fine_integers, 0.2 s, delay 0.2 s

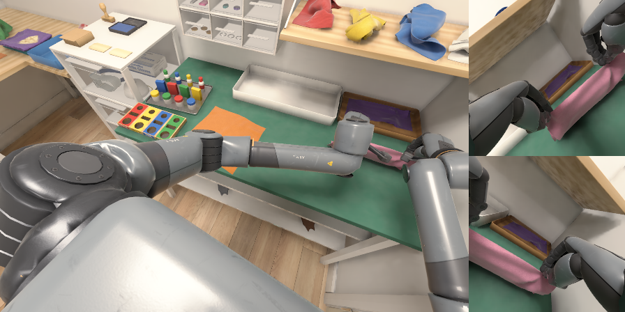R 689 -244 104, 31 0 -95, 95 0 31, 0, tips 16 50 120, 24 54 124, 6 56 125, -13 49 121. L 662 -65 103, 30 -2 -95, -95 4 -30, 0, tips 16 -50 119, 25 -58 124, 6 -57 124, -13 -54 121. Base. Camera 111 37 611, 48 29 -83, 52 -85 0
68915,-24399,10373,20522,20460,3318,0,1573,4968,11989,2410,5376,12407,560,5629,12519,-1275,4922,12138,66233,-6482,10300,-20209,21005,-3313,0,1593,-5002,11943,2454,-5833,12387,560,-5719,12424,-1317,-5376,12093,0,0,0

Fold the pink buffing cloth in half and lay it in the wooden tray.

69687,-24426,10342,20524,20457,3318,0,2160,7295,10569,2212,3493,11489,560,4441,11920,-1284,4915,12139,67607,-6364,10435,-20216,21000,-3305,0,2147,-7270,10604,2267,-4080,11598,560,-4615,11887,-1326,-5369,12095,10,0,6
